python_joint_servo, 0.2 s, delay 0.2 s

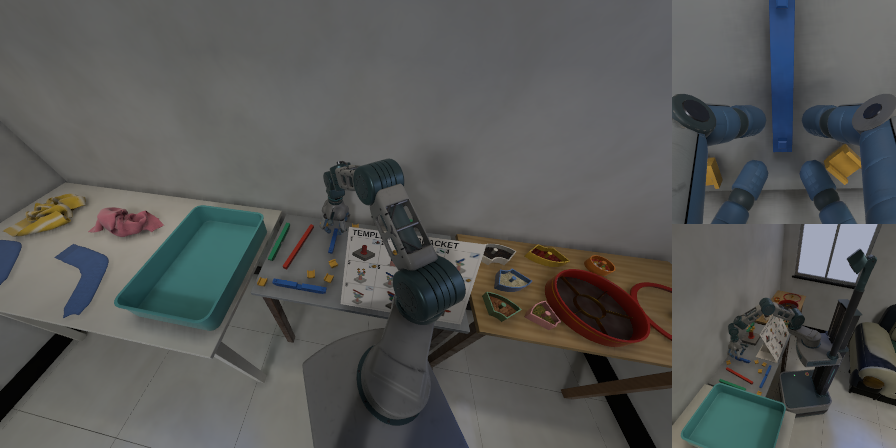R joints 42 -52 54 76 0 50 -8, 654 -26 801, 0 0 -100, 95 32 0, 45, tips 0 -32 158, 32 0 158, 0 32 157, -32 0 158. Torso joints 582. Base. Head -15 48. Camera 16 143 1552, 65 -17 -74, -26 -97 0
arm.servo_j([0.726, -0.901, 0.944, 1.321, -0.006, 0.872, -0.144])
arm.gripper.move(0.045)
arm.move_thumb(0.000, -0.032, 0.158)
arm.move_index(0.032, 0.000, 0.158)
arm.move_middle(0.000, 0.032, 0.157)
arm.move_ring(-0.032, 0.000, 0.158)
torso.move(0.582)
base.move(0.000, 0.000, 0.000)
head.move(-0.263, 0.837)

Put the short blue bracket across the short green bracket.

arm.servo_j([0.713, -0.892, 1.004, 1.318, 0.007, 0.819, -0.149])
arm.move_middle(0.000, 0.032, 0.158)
